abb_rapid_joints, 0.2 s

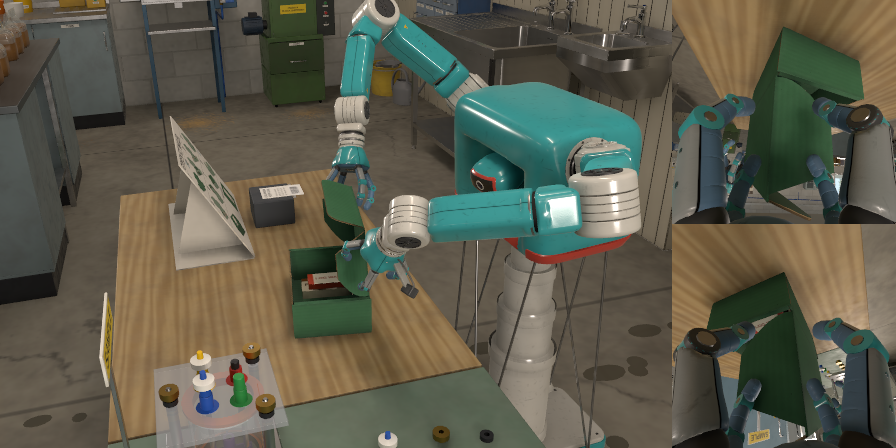R joints 134 50 -129 116 -46 17 135, 445 -66 172, 22 49 -85, -21 87 45, 71, tips 0 -43 123, 43 0 123, 0 42 123, -43 0 123. L joints 90 76 -89 96 -37 53 76, 502 220 170, 7 -70 -71, 56 62 -56, 72, tips 0 43 123, 43 0 123, 0 -42 123, -42 0 123. Torso joints 375. Base. Camera 874 1257 777, -26 -87 -43, -95 30 -3
T_ROB_R: MoveAbsJ [134.3,49.6,-129.1,116.2,-45.8,17.4,135.4], vmax, fine, tool0;
T_ROB_R: g_MoveTo 71.5;
T_ROB_R: Set_thumb [0.0,-42.7,122.9];
T_ROB_R: Set_index [42.8,0.0,123.5];
T_ROB_R: Set_middle [0.0,42.2,123.4];
T_ROB_R: Set_ring [-42.6,0.0,122.9];
T_ROB_L: MoveAbsJ [90.3,75.7,-89.3,95.8,-36.7,52.6,76.1], vmax, fine, tool0;
T_ROB_L: g_MoveTo 71.5;
T_ROB_L: Set_thumb [0.0,42.6,123.3];
T_ROB_L: Set_index [42.8,0.0,123.3];
T_ROB_L: Set_middle [0.0,-42.4,123.3];
T_ROB_L: Set_ring [-42.0,0.0,123.1];
Set_torso [375.0];
Set_base [0.0,0.0,0.0];

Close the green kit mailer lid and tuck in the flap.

T_ROB_R: MoveAbsJ [133.4,48.0,-127.8,114.0,-45.3,18.2,135.1], vmax, fine, tool0;
T_ROB_R: Set_thumb [0.0,-42.0,123.2];
T_ROB_R: Set_index [41.8,0.0,123.1];
T_ROB_R: Set_middle [0.0,42.5,123.4];
T_ROB_R: Set_ring [-42.6,0.0,123.7];
T_ROB_L: MoveAbsJ [90.7,74.2,-89.4,95.7,-37.3,51.6,77.4], vmax, fine, tool0;
T_ROB_L: g_MoveTo 71.8;
T_ROB_L: Set_thumb [0.0,42.3,123.3];
T_ROB_L: Set_index [43.0,0.0,123.0];
T_ROB_L: Set_middle [0.0,-42.6,122.7];
T_ROB_L: Set_ring [-43.3,0.0,122.9];
Set_base [-0.1,0.0,0.0];
